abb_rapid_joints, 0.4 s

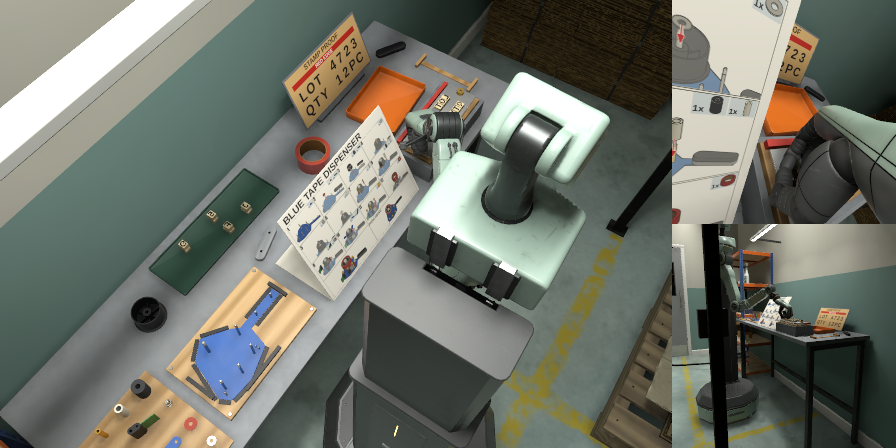R joints -35 12 107 7 -83 -10, 507 358 938, 0 0 -100, 69 73 0, 0, tips 25 48 127, 25 63 130, 8 52 87, -13 48 77. Torso joints 708. Base. Camera -448 -60 2296, 40 30 -87, 56 -83 -2
MoveAbsJ [-35.4,12.2,107.1,6.7,-82.9,-9.8], vmax, fine, tool0;
g_MoveTo 0.0;
Set_thumb [25.0,48.4,126.6];
Set_index [25.4,62.6,129.5];
Set_middle [8.4,52.0,87.1];
Set_ring [-13.3,48.1,77.2];
Set_torso [707.5];
Set_base [0.0,0.0,0.0];

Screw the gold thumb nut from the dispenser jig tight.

MoveAbsJ [-34.4,12.4,106.5,7.0,-82.5,-10.3], vmax, fine, tool0;
g_MoveTo 9.7;
Set_thumb [22.0,35.7,130.0];
Set_index [22.4,80.6,130.7];
Set_middle [8.3,52.7,89.8];
Set_ring [-13.5,48.2,79.5];
Set_base [-0.1,0.0,0.0];
